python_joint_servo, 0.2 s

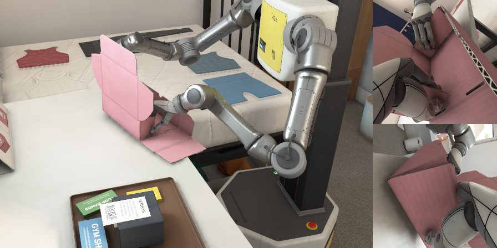R joints 39 29 -22 94 88 -66 -91, 699 -58 828, 53 47 -71, -45 86 23, 19, tips 16 33 134, 25 69 135, 7 69 135, -11 69 132. L joints 20 37 -35 127 20 -62 1, 601 148 807, 47 5 -88, -57 78 -26, 0, tips 18 -47 132, 28 -60 136, 7 -60 136, -11 -61 132. Torso joints 628. Base. Camera 779 1400 1578, -20 -84 -51, -97 23 1
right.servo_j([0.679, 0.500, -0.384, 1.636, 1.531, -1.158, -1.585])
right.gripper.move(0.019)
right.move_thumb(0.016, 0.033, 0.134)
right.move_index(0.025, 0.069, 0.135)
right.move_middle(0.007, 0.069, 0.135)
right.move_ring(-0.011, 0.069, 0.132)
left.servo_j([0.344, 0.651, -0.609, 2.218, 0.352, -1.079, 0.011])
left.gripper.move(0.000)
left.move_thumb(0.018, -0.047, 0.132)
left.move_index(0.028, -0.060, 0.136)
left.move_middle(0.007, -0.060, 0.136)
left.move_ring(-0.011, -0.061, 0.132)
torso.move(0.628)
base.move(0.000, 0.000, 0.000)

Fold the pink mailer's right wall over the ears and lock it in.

right.servo_j([0.678, 0.498, -0.370, 1.626, 1.561, -1.164, -1.609])
right.gripper.move(0.005)
right.move_thumb(0.018, 0.065, 0.120)
right.move_index(0.023, 0.056, 0.131)
right.move_middle(0.007, 0.060, 0.132)
right.move_ring(-0.011, 0.063, 0.129)
left.servo_j([0.341, 0.650, -0.611, 2.209, 0.354, -1.077, 0.010])
left.move_thumb(0.025, -0.076, 0.117)
left.move_index(0.021, -0.038, 0.125)
left.move_middle(0.006, -0.049, 0.131)
left.move_ring(-0.011, -0.057, 0.130)
